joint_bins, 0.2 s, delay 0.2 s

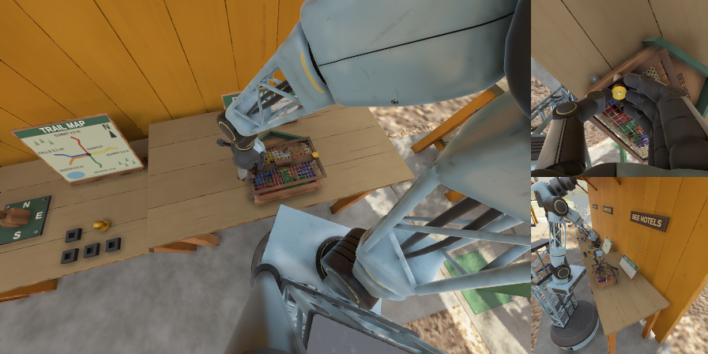R joints -59 9 4 133 -6 37 70, 276 386 146, 5 -1 -100, 100 -5 5, 21, tips 0 -24 176, 30 16 177, 0 20 178, -30 20 177. Torso joints 452. Base. Camera -4 223 760, 39 14 -91, 34 -94 0

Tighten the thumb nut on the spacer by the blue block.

118 130 116 125 133 132 187 10 128 128 128 128 128 128 128 128 128 128 128 128 127 128 128 128
